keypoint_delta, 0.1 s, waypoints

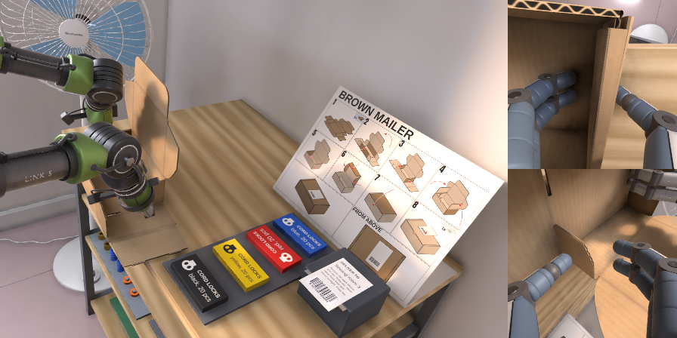R -148 581 744, -4 57 82, -45 -74 50, 45, tips 0 -32 145, 12 31 147, -12 30 147. L -286 634 923, 1 100 -1, -51 2 86, 36, tips 0 27 146, 12 -26 146, -12 -26 146. Base. Camera 1433, 9 56 83, 99 -15 0

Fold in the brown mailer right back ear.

R507497474481509493490497501t500500500i500500500m500500500 L499509497494499509502501497t500500499i500495502m500491502 B499500500
